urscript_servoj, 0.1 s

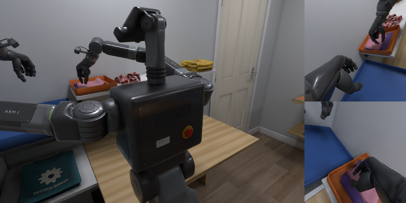R joints 111 -1 -83 62 86 -71 42, 533 147 1281, -2 11 -99, 89 46 3, 5, tips 15 32 124, 16 61 126, 6 44 74, -10 40 66, -22 39 59. L joints 105 64 -62 76 103 -85 -17, 498 391 1352, 17 -12 -98, -80 56 -21, 42, tips 15 -18 124, 21 -75 126, 4 -76 125, -13 -77 121, -28 -78 110. Torso joints 391. Base. Camera -473 296 1493, 81 -47 -35, -52 -85 -5
servoj([1.9312, -0.0149, -1.4559, 1.0887, 1.4933, -1.2355, 0.7270]) # right
rq_move(241) # right
set_thumb([0.015, 0.032, 0.124]) # right
set_index([0.016, 0.061, 0.126]) # right
set_middle([0.006, 0.044, 0.074]) # right
set_ring([-0.010, 0.040, 0.066]) # right
set_little([-0.022, 0.039, 0.059]) # right
servoj([1.8384, 1.1176, -1.0894, 1.3266, 1.8029, -1.4877, -0.2971]) # left
rq_move(142) # left
set_thumb([0.015, -0.018, 0.124]) # left
set_index([0.021, -0.075, 0.126]) # left
set_middle([0.004, -0.076, 0.125]) # left
set_ring([-0.013, -0.077, 0.121]) # left
set_little([-0.028, -0.078, 0.110]) # left
set_torso([0.391])
set_base([0.000, 0.000, 0.0000])

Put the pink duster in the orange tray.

servoj([1.9327, -0.0042, -1.4547, 1.0902, 1.4940, -1.2412, 0.7255]) # right
rq_move(236) # right
set_thumb([0.015, 0.030, 0.124]) # right
set_index([0.015, 0.064, 0.126]) # right
set_middle([0.006, 0.044, 0.073]) # right
set_little([-0.021, 0.039, 0.060]) # right
servoj([1.8386, 1.1172, -1.0896, 1.3271, 1.8024, -1.4876, -0.2961]) # left
rq_move(141) # left
set_base([0.000, 0.000, -0.0001])
